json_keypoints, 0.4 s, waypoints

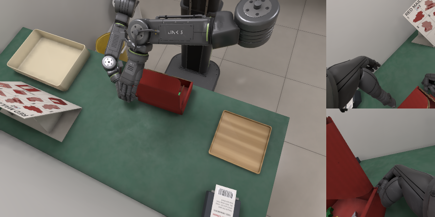R 531 -92 61, -5 88 -47, 100 6 0, 0, tips 17 37 68, 15 40 104, 5 37 62, -9 34 56, -19 33 50. L 561 -36 276, 9 -1 -100, -99 11 -9, 81, tips 13 10 103, 18 -89 104, 3 -90 105, -11 -90 103, -24 -88 86. Base. Camera 778 244 869, -29 -22 -93, -40 91 -9
{"right": {"points": [537.1, -197.9, 117.9, 520.7, -92.9, 61.3, 540.6, -91.7, 61.4], "thumb": [17.3, 37.2, 67.5], "index": [14.9, 39.6, 104.3], "middle": [5.2, 36.8, 62.2], "ring": [-8.7, 33.7, 56.0], "little": [-18.9, 32.5, 50.4]}, "left": {"points": [550.9, -34.1, 395.4, 511.5, -30.1, 271.4, 611.1, -41.1, 280.2], "thumb": [12.6, 10.3, 103.2], "index": [18.1, -89.3, 104.2], "middle": [3.1, -90.0, 105.2], "ring": [-10.7, -90.1, 102.5], "little": [-23.6, -87.9, 85.7]}, "base": [0.0, 0.0, 0.000]}

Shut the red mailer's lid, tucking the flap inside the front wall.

{"right": {"points": [537.0, -196.9, 117.9, 520.6, -91.9, 61.3, 540.5, -90.6, 61.4], "thumb": [17.8, 36.8, 68.1], "index": [14.5, 39.8, 104.3], "middle": [5.2, 36.4, 62.2], "ring": [-8.3, 33.8, 56.1], "little": [-18.8, 32.5, 50.3]}, "left": {"points": [546.1, -34.0, 395.2, 506.7, -30.1, 271.3, 606.3, -41.0, 280.1], "thumb": [12.7, 10.1, 103.1], "index": [18.1, -89.4, 104.4], "middle": [3.1, -89.5, 105.2], "ring": [-10.7, -89.8, 102.5], "little": [-23.9, -87.6, 86.0]}, "base": [-0.1, -0.1, 0.000]}
